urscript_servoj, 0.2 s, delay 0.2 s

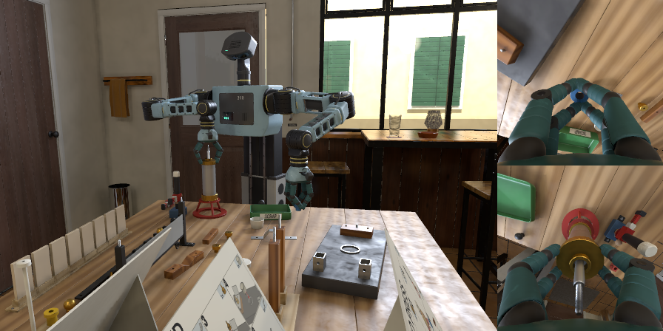R joints 83 21 -88 121 -96 93 -40, 311 -3 239, 0 0 -100, 76 -65 0, 53, tips 20 -34 130, 19 35 131, -19 34 131, -19 -35 131. L joints 81 87 -101 98 -93 70 -25, 399 477 142, 0 0 -100, 80 -60 0, 0, tips 20 -1 130, 19 -8 132, -19 -2 130, -19 5 131. Torso joints 791. Base. Camera 1535 1078 514, -80 -57 -18, -58 82 -1
servoj([1.4468, 0.3661, -1.5359, 2.1119, -1.6710, 1.6232, -0.6950]) # right
rq_move(134) # right
set_thumb([0.020, -0.034, 0.130]) # right
set_index([0.019, 0.035, 0.131]) # right
set_middle([-0.019, 0.034, 0.131]) # right
set_ring([-0.019, -0.035, 0.131]) # right
servoj([1.4087, 1.5109, -1.7563, 1.7112, -1.6316, 1.2281, -0.4377]) # left
rq_move(255) # left
set_thumb([0.020, -0.001, 0.130]) # left
set_index([0.019, -0.008, 0.132]) # left
set_middle([-0.019, -0.002, 0.130]) # left
set_ring([-0.019, 0.005, 0.131]) # left
set_torso([0.791])
set_base([0.000, 0.000, 0.0000])

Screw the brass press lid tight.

servoj([1.3893, 0.3682, -1.5171, 2.1076, -1.7177, 1.6425, 0.3851]) # right
rq_move(168) # right
set_thumb([0.019, -0.007, 0.123]) # right
set_index([0.019, -0.005, 0.117]) # right
set_middle([-0.019, -0.005, 0.117]) # right
set_ring([-0.019, 0.006, 0.116]) # right
servoj([1.4091, 1.5067, -1.7559, 1.7061, -1.6299, 1.2298, -0.4390]) # left
rq_move(254) # left
set_thumb([0.019, -0.008, 0.126]) # left
set_index([0.019, 0.008, 0.124]) # left
set_middle([-0.019, 0.008, 0.125]) # left
set_ring([-0.019, -0.008, 0.124]) # left
set_base([0.000, 0.000, -0.0005])
